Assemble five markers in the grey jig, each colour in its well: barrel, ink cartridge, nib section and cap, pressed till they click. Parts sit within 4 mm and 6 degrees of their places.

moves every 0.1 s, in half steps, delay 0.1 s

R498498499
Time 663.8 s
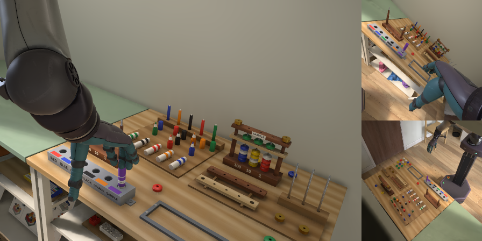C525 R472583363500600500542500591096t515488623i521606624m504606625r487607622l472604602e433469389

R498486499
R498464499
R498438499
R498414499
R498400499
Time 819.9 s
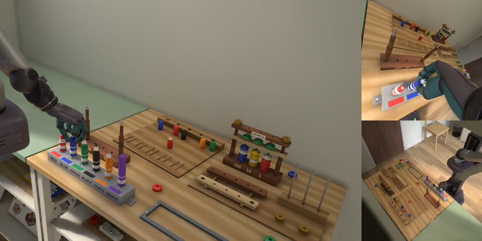C525 R425627469502600502596498526013t515533624i524561625m506561625r489543556l478542551e348504459

Rt502517495i498490497m500493497
R499502498t502517494
R499504498t501513496i499493498m500495498
R501506498t500504499i499497499m500498499
Rt500498500i500501500m500501500
Rt500496500i500503500m500503500
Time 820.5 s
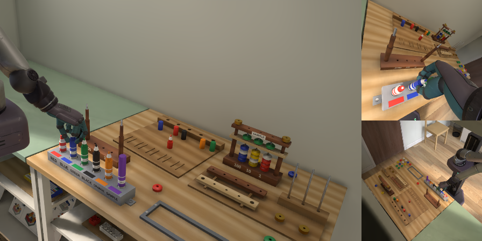C525 R425628469502600502596498526014t515533624i524561626m506561625r489543556l478542551e349505459

Rt500495500i500505500m500505500
R499498498t500495500i499506499m500506500r500498504l501498504
Rt500497500m500503500r500499504l500499503
Ri500502500r500498507l501498506
R501494498t500496500i500503500m500503500l501500503
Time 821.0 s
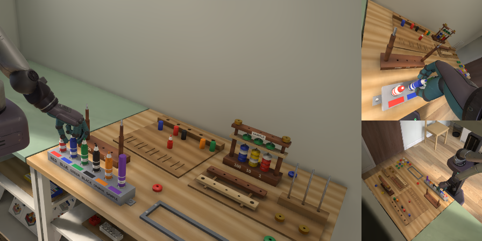C525 R425628469502600502596498526026t515527624i524568625m506567625r490541559l478540554e349505459

R501470498r500500504l500500503
R504438499i500502500r500500502l500500502
R514406505r500500502
R530388513
R560396530r500500502l501500501
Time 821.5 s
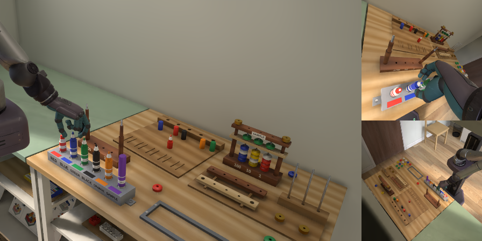C525 R426618470502600502596498527032t515523624i524571625m506570625r490541565l478540558e349494450

R587414545
R612442557498500501500
R625464564
R630482567
R632496568
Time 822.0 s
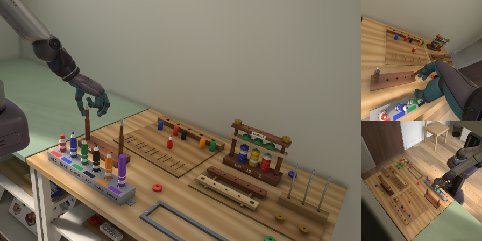C525 R444604479501600501596499527033t515523624i524571625m506570625r490541566l479540559e367485452

R630510567
R630520567
R627530565501500502500
R625538564
R622548561
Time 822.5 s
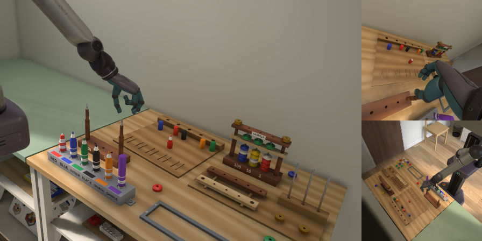C525 R470607493501600500596499527033t515523624i524571625m506570625r490541566l479540559e392490464

R619558559
R613568559
R608576556
R598584550500500500500
R588584545
